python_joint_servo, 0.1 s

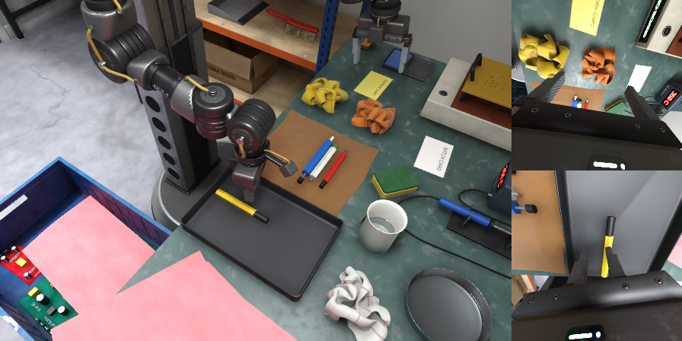R joints -6 0 0 94 -10 -88 -7, 366 -251 63, 0 0 -100, 28 -96 0, 32. L joints 5 6 -22 104 24 -98 -91, 453 200 174, 17 0 -98, 98 0 17, 110. Torso joints 946. Base. Camera 637 -634 741, -35 51 -79, 83 56 0
right.servo_j([-0.112, 0.004, 0.007, 1.646, -0.166, -1.533, -0.129])
right.gripper.move(0.032)
left.servo_j([0.083, 0.103, -0.385, 1.822, 0.424, -1.712, -1.596])
left.gripper.move(0.110)
torso.move(0.946)
base.move(0.000, 0.000, 0.000)

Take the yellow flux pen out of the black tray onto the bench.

right.servo_j([-0.138, -0.002, 0.052, 1.654, -0.117, -1.515, -0.076])
left.servo_j([0.083, 0.102, -0.385, 1.822, 0.424, -1.712, -1.596])
